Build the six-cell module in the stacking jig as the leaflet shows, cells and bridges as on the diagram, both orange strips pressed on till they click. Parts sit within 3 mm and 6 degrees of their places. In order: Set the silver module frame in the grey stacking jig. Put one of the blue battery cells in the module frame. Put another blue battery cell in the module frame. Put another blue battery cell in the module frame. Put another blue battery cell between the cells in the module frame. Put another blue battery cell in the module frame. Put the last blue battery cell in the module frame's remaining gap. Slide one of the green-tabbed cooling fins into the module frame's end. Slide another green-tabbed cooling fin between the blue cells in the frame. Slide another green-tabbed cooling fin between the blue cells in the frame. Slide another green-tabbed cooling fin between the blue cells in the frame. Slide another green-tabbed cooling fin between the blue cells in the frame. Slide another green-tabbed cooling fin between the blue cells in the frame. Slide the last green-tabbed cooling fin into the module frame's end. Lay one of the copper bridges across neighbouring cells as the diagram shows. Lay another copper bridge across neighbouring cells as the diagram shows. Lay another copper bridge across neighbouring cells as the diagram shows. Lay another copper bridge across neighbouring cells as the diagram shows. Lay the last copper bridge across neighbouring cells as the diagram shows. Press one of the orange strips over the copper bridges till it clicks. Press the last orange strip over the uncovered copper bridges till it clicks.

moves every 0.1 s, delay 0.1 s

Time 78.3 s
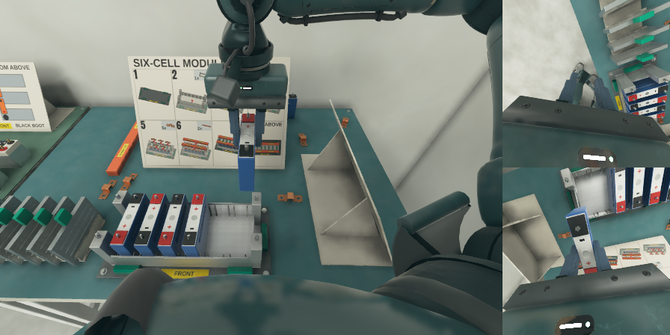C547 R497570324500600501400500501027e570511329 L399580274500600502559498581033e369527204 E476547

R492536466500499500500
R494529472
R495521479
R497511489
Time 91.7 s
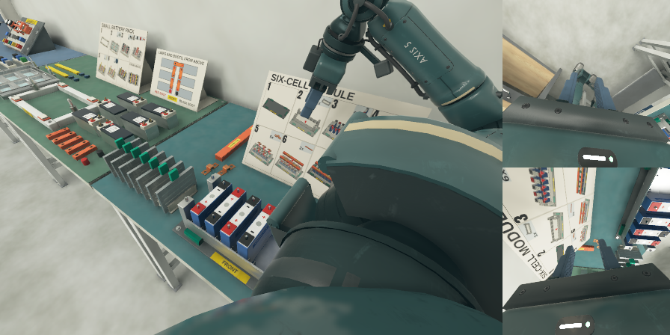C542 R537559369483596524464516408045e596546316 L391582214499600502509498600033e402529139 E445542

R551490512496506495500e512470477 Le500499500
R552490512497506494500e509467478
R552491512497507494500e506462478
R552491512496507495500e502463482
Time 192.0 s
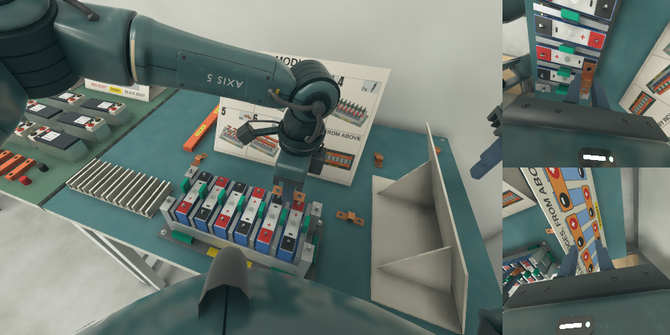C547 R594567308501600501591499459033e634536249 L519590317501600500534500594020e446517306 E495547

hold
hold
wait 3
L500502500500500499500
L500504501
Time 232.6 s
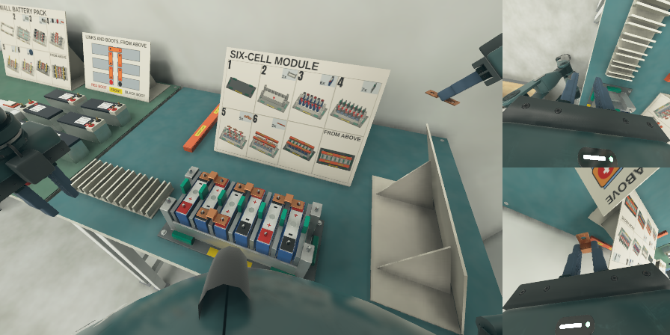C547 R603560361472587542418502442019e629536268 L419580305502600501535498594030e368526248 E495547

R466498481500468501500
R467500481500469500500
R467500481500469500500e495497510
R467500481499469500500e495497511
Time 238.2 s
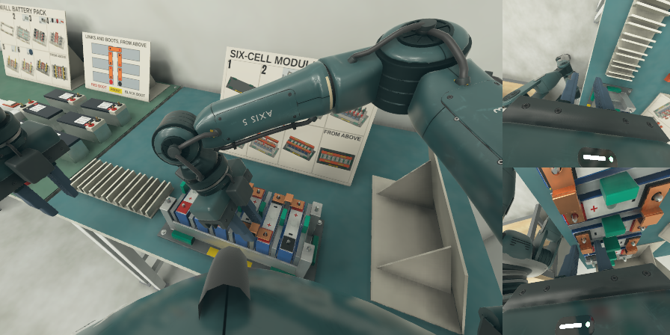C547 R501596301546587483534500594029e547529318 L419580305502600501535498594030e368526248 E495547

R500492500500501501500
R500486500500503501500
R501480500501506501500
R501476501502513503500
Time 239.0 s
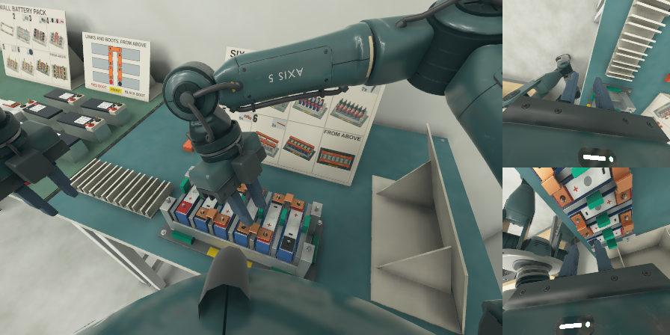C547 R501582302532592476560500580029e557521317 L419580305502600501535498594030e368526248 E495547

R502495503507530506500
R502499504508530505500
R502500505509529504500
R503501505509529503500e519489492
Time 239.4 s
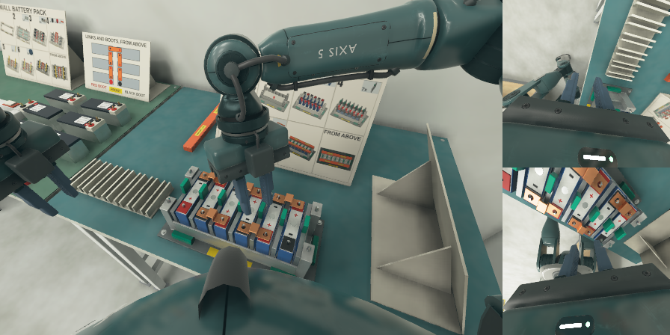C547 R502579304509597477592500539029e572517314 L419580305502600501535498594030e367526248 E495547

R504501505509530502500
R504500505509530501500
R504500506509529499500
R504500506509528498500
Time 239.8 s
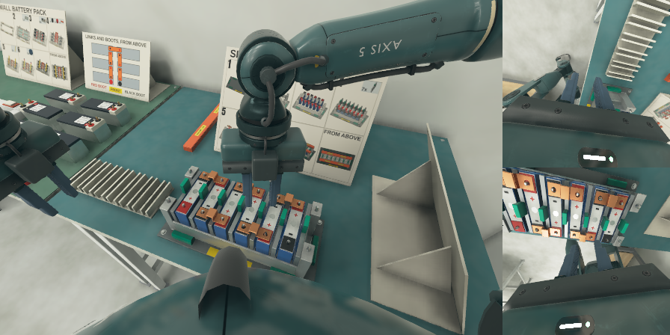C547 R504579306499599489600501494029e578511311 L419580305502600501535498594030e367526248 E495547

R505500504508526498500
R504500503505519499500
R502500502503511499500e499492497
R501500501501505499500
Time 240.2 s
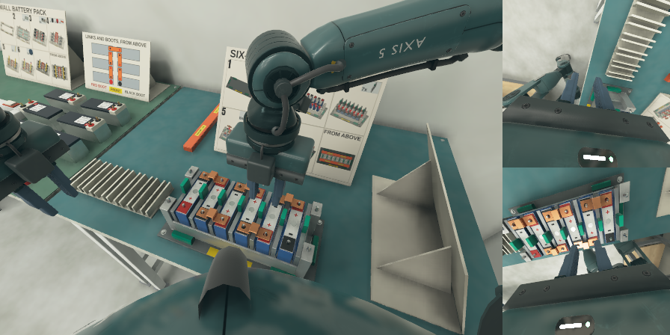C547 R505579308499600499593501463029e579508309 L419580305502600501535498594030e368526248 E495547

R500500500
hold
hold
B500501498
B500504492
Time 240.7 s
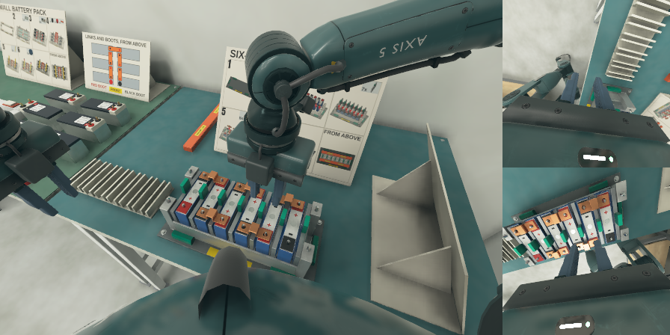C547 R506579308499600500591501459029e579507309 L419580305502600501535498594030e368526248 E495547

B500509483
B500514474
B501518466
B501522459
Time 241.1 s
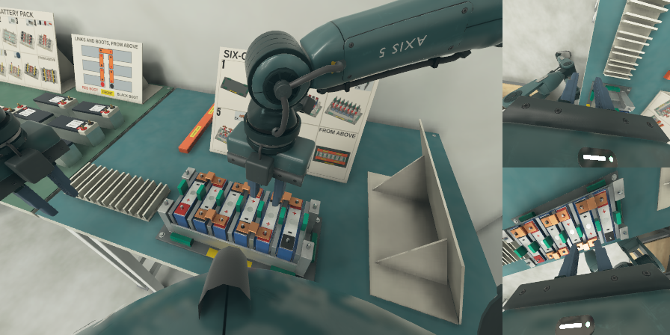C547 R506579308499600500591501459029e579507308 L419580305502600501535498594030e367526250 E495547

B501525452
B502528445
B502531439
B502534435
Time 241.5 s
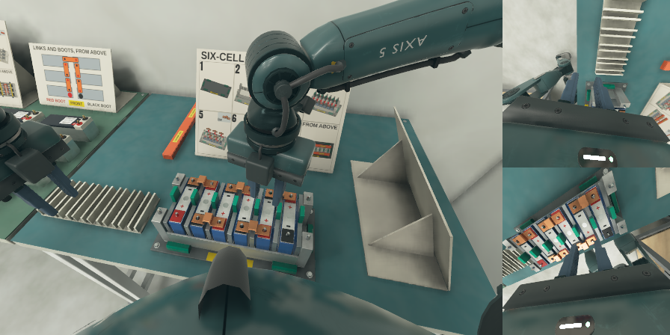C547 R506579308499600500591501459029e579507307 L419580305502600501535498594030e366526252 E495547

B502535432
B503536430
B503536430
B503536429
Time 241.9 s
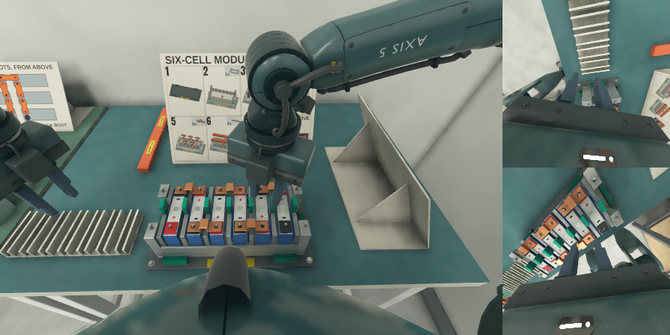C547 R506579308499600500591501459029e579507309 L419580305502600501535498594030e368526248 E495547

B503536431
B502535434
B502533436
B502530441
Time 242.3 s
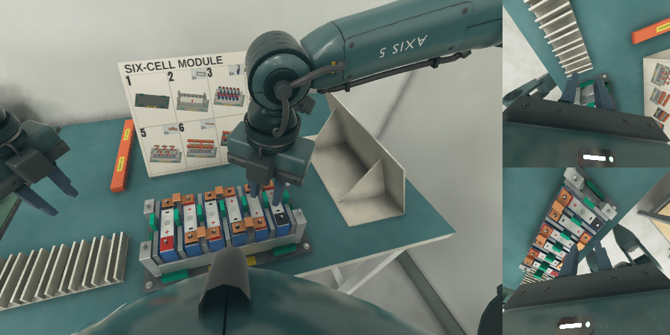C547 R506579308499600500591501459029e579507309 L419580305502600501535499594030e368526248 E495547

B502527447
B501524453
B501520460
B501516468
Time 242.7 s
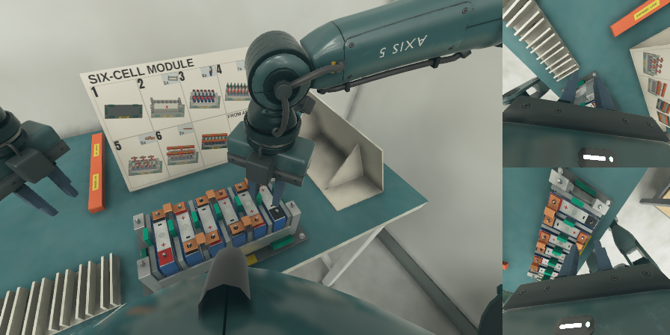C547 R506579308499600500591501459029e579507308 L419580305502600501535499594030e367526250 E495547

B500512476
B500508485
B500503494
hold
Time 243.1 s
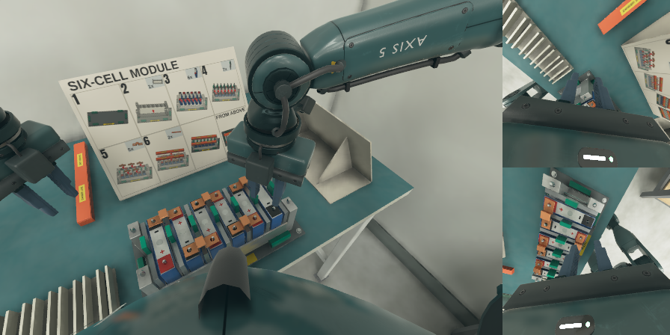C547 R506579308499600500591501459029e579507309 L419580305502600501535498594030e368526248 E495547

hold
hold
hold
hold
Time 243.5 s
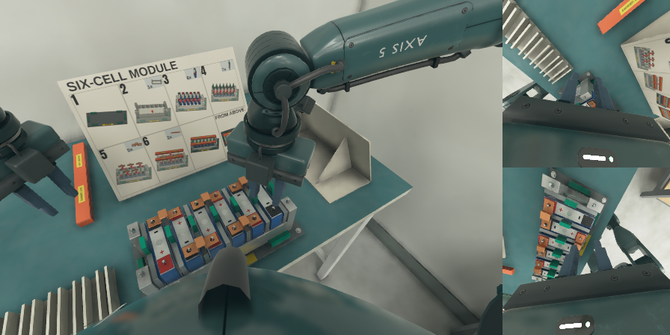C547 R506579308499600500591501459029e579507309 L419580305502600501535498594030e368526248 E495547

hold
E506500
E529500
E560500
E586500
E595500
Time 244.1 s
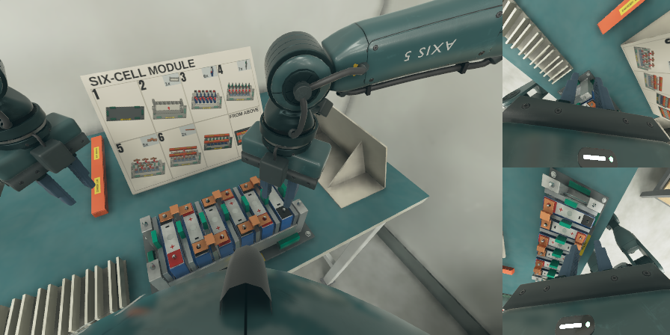C547 R517579306499600500584501446029e589507296 L432580316502600501549498587030e372526268 E504547

E582500
E553500
hold
hold
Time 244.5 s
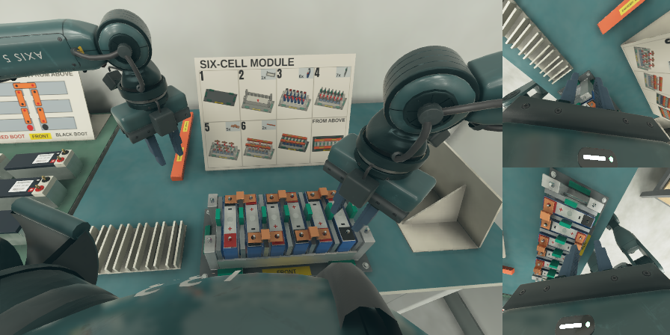C547 R541579296500600501562501422029e606507263 L463580334502600500574498567030e391526308 E523547

hold
hold
hold
hold
R506500498 L499500503500496500520
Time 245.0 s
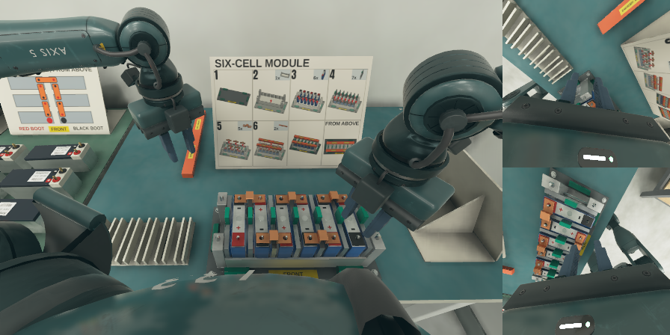C547 R542579296500600501561501420029e606507261 L465580334502600500576498566030e392526310 E524547

R514500495 L499500507500491500500
R527500490 L498500514500484500500
R539500486 L497500520500477500500
R546500484 L496500524500472500500
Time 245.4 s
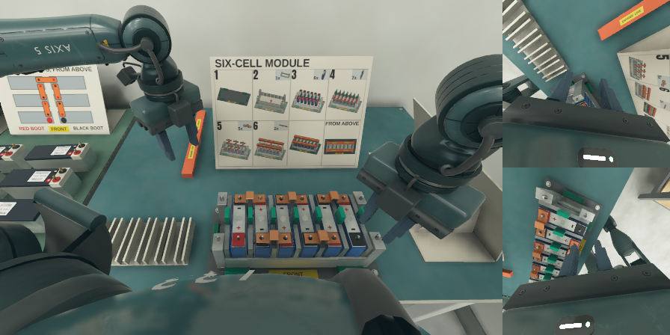C547 R553579292500600501561501420029e615509252 L464580340502600500558499582050e393526310 E524547

R548500483e528509453 L496499525500470500500
R550500482e525511449 L496500526500470500500
R550499482e521515449 L495500526500470500500
R551500482500500499500e517518449 L495500526500469500500
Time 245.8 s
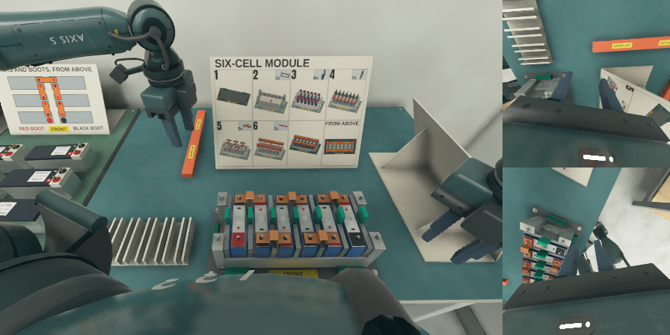C547 R573579285499600501561501420029e624513235 L462580350502600500521499598050e395525312 E524547

R550500482e512518450 L495500526501469500500
R547500483 L495500526501470501500
R542500486 L496500526500470500500e510493507
R531499490 L496500526500470500500
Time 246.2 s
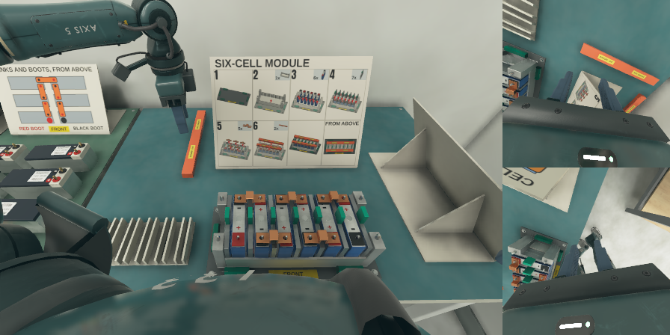C547 R596579276500600501560501420029e631523209 L460580363502600501468500595050e399523316 E524547

R519499494 L496500526500470500500
R509500498 L495501526500470500500
L495502526501470500500
R500500500 L496509525501470500500
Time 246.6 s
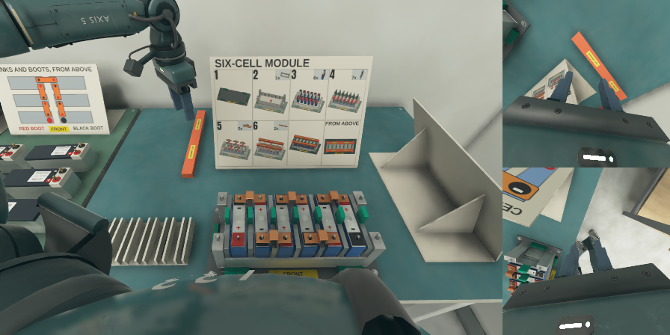C547 R601579275500600501560500420029e631525205 L458580375502600501428501570050e404522320 E524547

L496519525500471500500
L496532524500472500500
L496541523500472500500
L496545523500473500500e519514513
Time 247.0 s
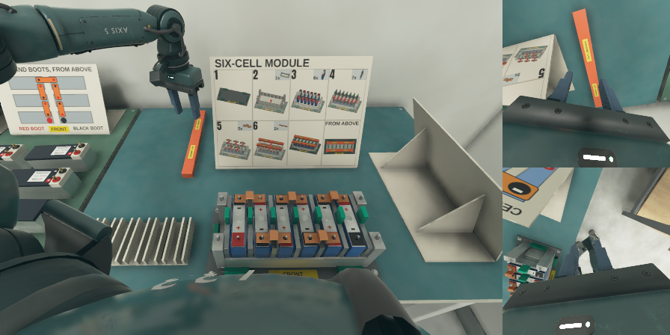C547 R601579275501600501560500420029e631525206 L456593386503600501405502532050e411526325 E524547

L497544522501475501500e521516513
L497537518501480501500e518516510
L497528512501485500500e513512507
L499515507501491500500
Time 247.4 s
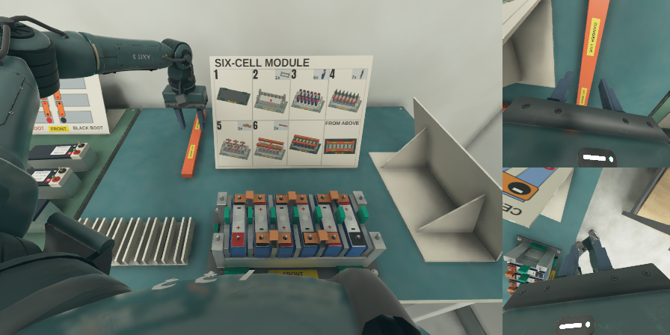C547 R601579275501600501560500420029e631525206 L455609394502600501400502500050e419532330 E524547

L500506503
hold
hold
hold
L499502500
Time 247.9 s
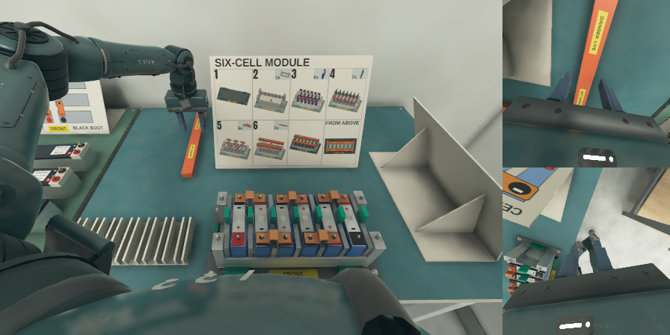C547 R601579275501600501560500420029e631525206 L455610395502600502400502497050e420533330 E524547

L499505500
L499510499
L500514499
L500515500
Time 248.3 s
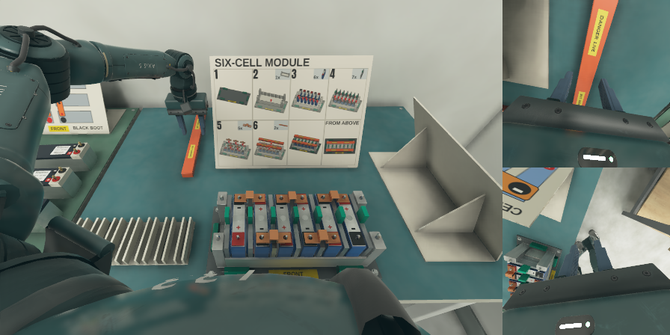C547 R601579275501600501560500420029e631525206 L454615395502600502400502497050e421535331 E524547

L500515500
L500512500
L500507500500500499500
L500503500
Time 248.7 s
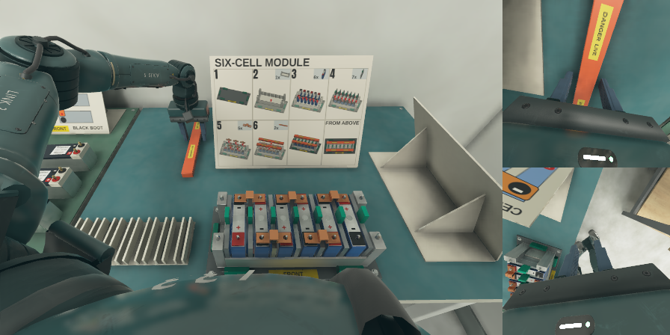C547 R601579275500600501560500420029e631525206 L454619395502600502400502497050e422537331 E524547

hold
hold
L500500500500500500460
L500500500500500500460
L500500500500500500460
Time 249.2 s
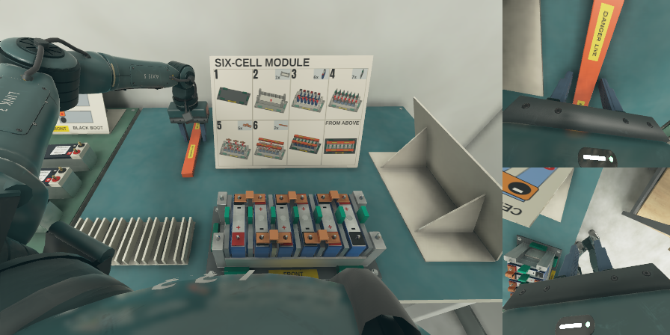C547 R601579275500600501560500420029e631525206 L454620395503600502400503497042e422538331 E524547

L500500500500500500463
hold
hold
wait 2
L500497500
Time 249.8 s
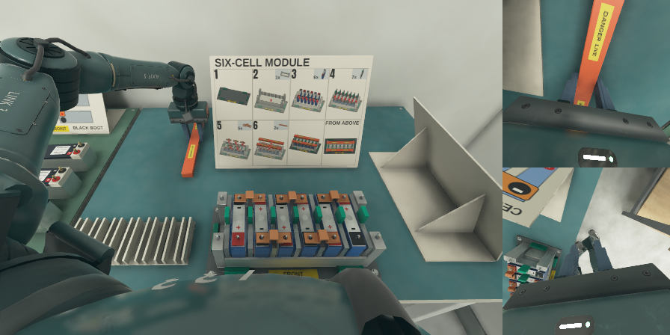C547 R601579275500600501560500420029e631525206 L454620395503600502400503497031e422538331 E524547

L500493500
L500484500
L500476500
L500466500
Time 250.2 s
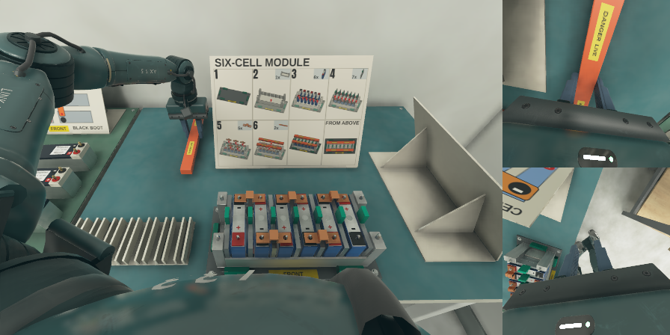C547 R601579275500600501560500420029e631525206 L454613395503600502400503497031e420534330 E524547

L500458499
L500452500
L500449500
L501447500
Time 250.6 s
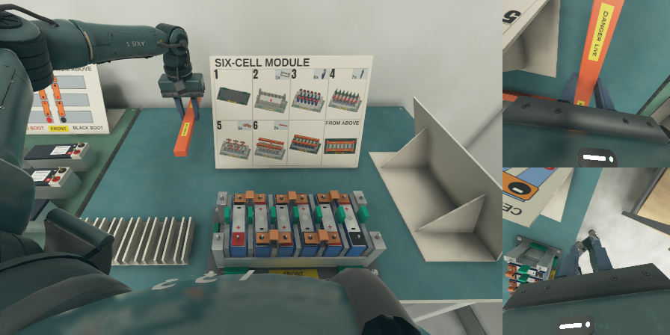C547 R601579275500600501560500420029e631525206 L454596395503600502400503497031e418528329 E524547

L501447500e501478496
L500448500e504477497
L500447500
L500448500
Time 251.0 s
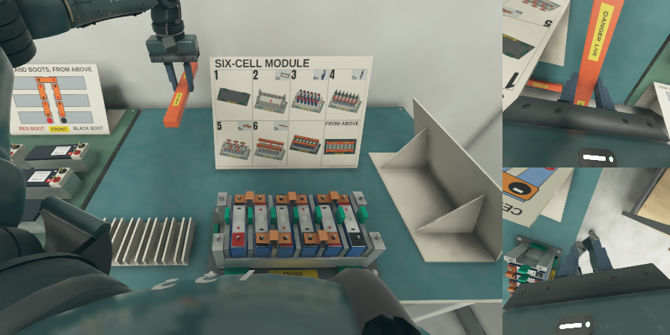C547 R601579275501600501560500420029e631525206 L454570394502600502400502498031e418517327 E524547

L501448499
L505454494500503501500
L510462489500507501500
L519476479500513500500
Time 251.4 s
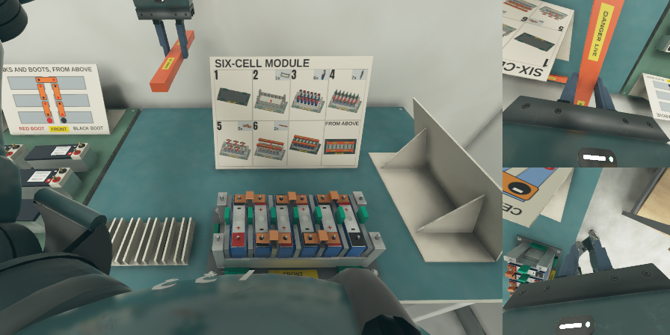C547 R601579275501600501560500420029e631525206 L456551392502600502400502501031e421511326 E524547

L527488470500518500500
L531495465499521500500
L534499462499523500500e494494494
L535501460499524500500
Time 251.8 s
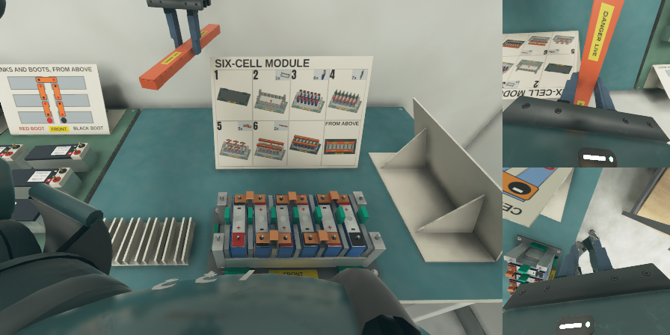C547 R601579275500600501560500420029e631525206 L468546379501600502404501529031e418508323 E524547

L536500460500524499500
L536500460500523499500
L535500460499523500500
L536500461499524500500
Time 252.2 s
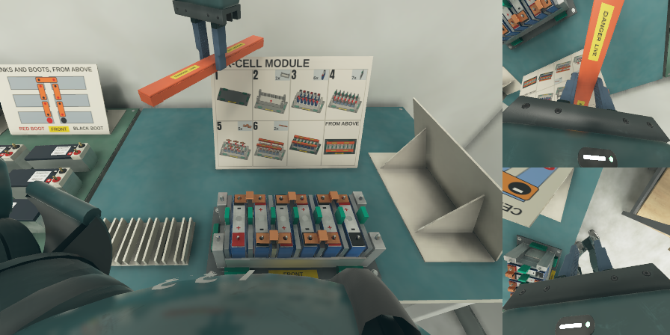C547 R601579275501600501560500420029e631525206 L485546359501600501424500565031e419505322 E524547

L536501461499524500500e515491502
L535502461500523500500
L533505463500522500500
L530514467499520499500
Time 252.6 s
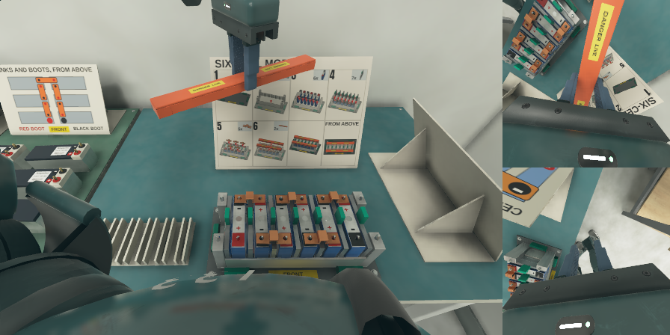C547 R601580275501600501560500420029e631525206 L501548341501600501452499588031e427502324 E524547

L526524472499517499500
L522535476500514500500
L519542478500513500500e517509508
L518545480500512500500
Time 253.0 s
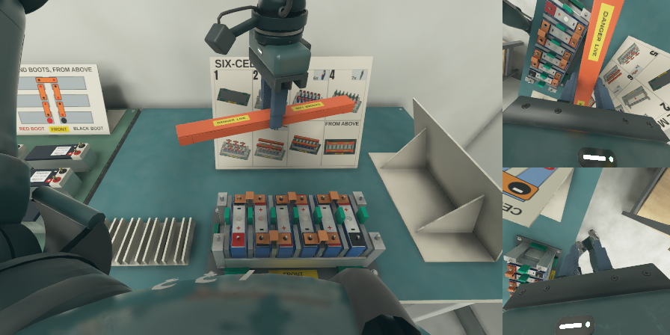C547 R601579275501600501560500420029e631525206 L510560331501600501471500596031e433504327 E524547

L518544480500512500500
L518544480500512500500
L517542482500511499500
L513534485500509499500
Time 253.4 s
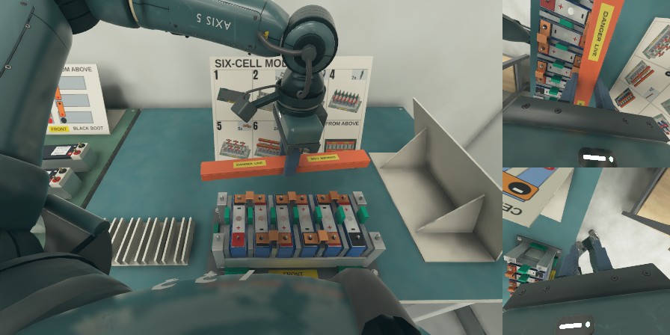C547 R601579275501600501560500420029e631525206 L519582321501600500491500600031e445512332 E524547

L509525488500507500500
L505513494500504500500
L503505498
hold
